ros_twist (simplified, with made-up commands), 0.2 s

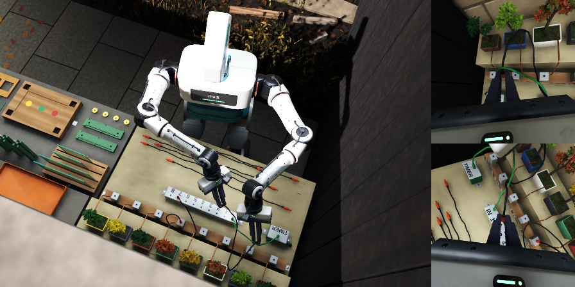R 575 101 196, 40 28 -87, 69 -72 8, 10. L 704 262 207, 54 21 -81, -1 -97 -25, 10. Base. Camera 990 117 1793, -39 -5 -92, -15 99 2

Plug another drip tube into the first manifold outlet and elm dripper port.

right_twist: {linear: {x: 0.026, y: 0.044, z: -0.141}, angular: {x: 0.40, y: -0.27, z: -0.16}}
right_gripper: {position: 0.000}
left_twist: {linear: {x: 0.029, y: -0.030, z: -0.114}, angular: {x: -0.39, y: -0.44, z: 0.48}}
left_gripper: {position: 0.000}
cmd_vel: {linear: {x: 0.000, y: 0.000}, angular: {z: 0.00}}
